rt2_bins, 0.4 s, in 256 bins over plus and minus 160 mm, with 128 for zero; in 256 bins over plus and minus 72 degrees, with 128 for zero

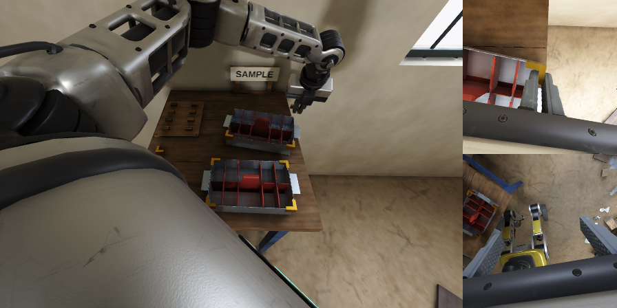R 338 -208 459, 0 0 -100, 0 -100 0, 110. L 582 193 94, 23 12 -97, 50 -87 1, 7. Base. Head 42 54. Camera 94 49 464, 44 40 -81, 67 -74 0

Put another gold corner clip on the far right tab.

0 128 128 128 128 128 128 0 129 127 107 128 128 128 255 128 128 128 128 128
